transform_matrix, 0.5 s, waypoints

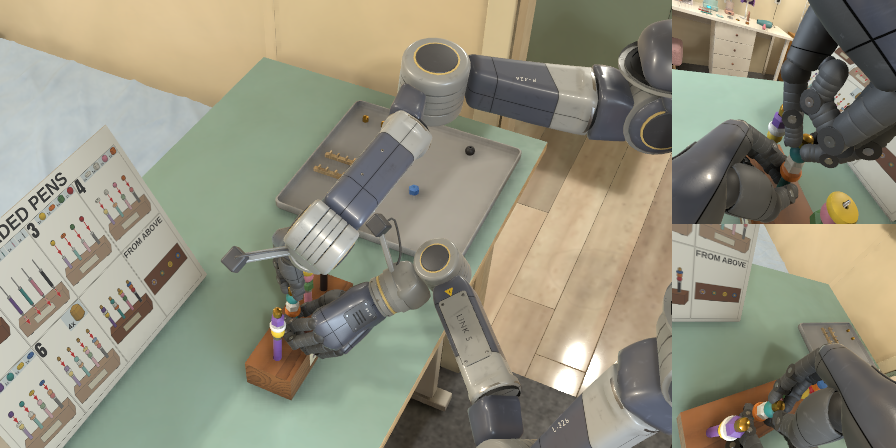R 555 -29 155, 0 1 -100, 37 -93 -1, 1, tips 11 38 124, 25 54 125, 6 54 125, -10 42 56, -22 42 51. L 558 -33 86, 74 -36 -58, -43 -90 0, 4, tips 15 -39 124, 20 -55 125, 4 -59 125, -12 -52 121, -27 -55 109. Base. Camera 393 808 1111, 9 -71 -70, -99 -12 0
right matrix: 0.927 0.374 -0.003 0.555 0.374 -0.927 0.005 -0.029 -0.001 -0.006 -1.000 0.155; gripper: 0.001; thumb: 0.011 0.038 0.124; index: 0.025 0.054 0.125; middle: 0.006 0.054 0.125; ring: -0.010 0.042 0.056; little: -0.022 0.042 0.051
left matrix: 0.519 -0.434 0.736 0.558 -0.248 -0.901 -0.356 -0.033 0.818 0.003 -0.575 0.086; gripper: 0.004; thumb: 0.015 -0.039 0.124; index: 0.020 -0.055 0.125; middle: 0.004 -0.059 0.125; ring: -0.012 -0.052 0.121; little: -0.027 -0.055 0.109
base: 0.000 0.000 0.000

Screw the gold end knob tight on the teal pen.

right matrix: 0.927 0.375 -0.003 0.556 0.375 -0.927 0.005 -0.029 -0.001 -0.005 -1.000 0.156; gripper: 0.012; thumb: 0.011 0.031 0.124; index: 0.025 0.059 0.125; middle: 0.006 0.060 0.125; ring: -0.010 0.041 0.056; little: -0.022 0.041 0.052
left matrix: 0.517 -0.432 0.739 0.558 -0.243 -0.902 -0.357 -0.033 0.821 0.005 -0.572 0.086; gripper: 0.014; thumb: 0.015 -0.033 0.124; index: 0.020 -0.061 0.125; middle: 0.004 -0.065 0.125; ring: -0.012 -0.058 0.121; little: -0.027 -0.061 0.109
